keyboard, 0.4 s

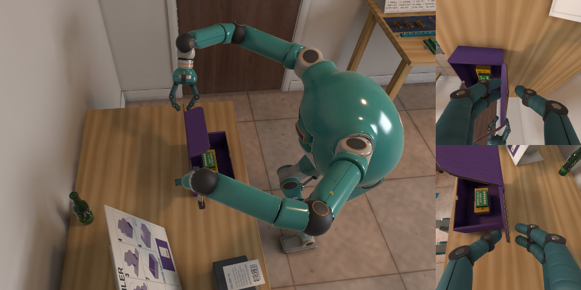R -103 982 950, -4 82 -56, -100 -8 -5, 22, tips 0 -20 145, 12 19 146, -12 19 146. L -56 982 622, -19 82 54, -97 -8 -22, 22, tips 0 20 145, 12 -20 146, -12 -19 146. Base. Camera 1172, 2 79 62, 100 -3 0

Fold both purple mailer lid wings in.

R> f5 s3 x8 thumb 0 4 1 index 0 -3 1 middle 0 -4 1 L> a1 f5 w4 x9 thumb 0 -5 1 index 0 6 1 middle 0 5 1
